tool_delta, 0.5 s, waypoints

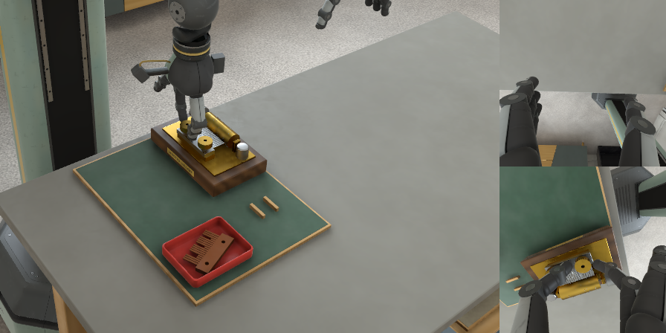R -45 749 979, -1 100 3, -39 -4 92, 31, tips 0 -25 145, 23 101 131, 0 23 146, -23 100 131. L 254 652 1241, 0 100 0, -80 0 -60, 126, tips 0 76 145, 23 -74 147, 0 -74 147, -23 -74 147. Base. Camera 830, 6 65 76, 100 -8 0

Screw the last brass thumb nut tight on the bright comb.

R500500499502503365501t500500500i500503498m500499500r500503498 L500500500500500500500 B500500500
